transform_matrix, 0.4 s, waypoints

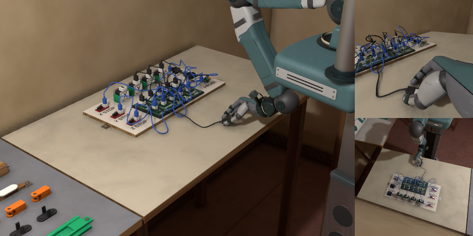R 403 78 14, 48 60 -64, 78 -62 1, 15, tips 15 26 124, 15 67 125, 7 44 74. Base. Camera -654 1175 867, 67 -56 -49, -64 -76 -1
matrix: 0.397 0.782 0.480 0.403 0.505 -0.623 0.597 0.078 0.766 0.006 -0.643 0.014; gripper: 0.015; thumb: 0.015 0.026 0.124; index: 0.015 0.067 0.125; middle: 0.007 0.044 0.074
base: 0.000 0.000 0.000

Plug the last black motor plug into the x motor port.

matrix: 0.397 0.785 0.475 0.403 0.506 -0.620 0.600 0.079 0.765 0.002 -0.643 0.011; gripper: 0.010; thumb: 0.016 0.032 0.123; index: 0.016 0.061 0.124; middle: 0.006 0.044 0.074
base: 0.000 0.000 -0.001
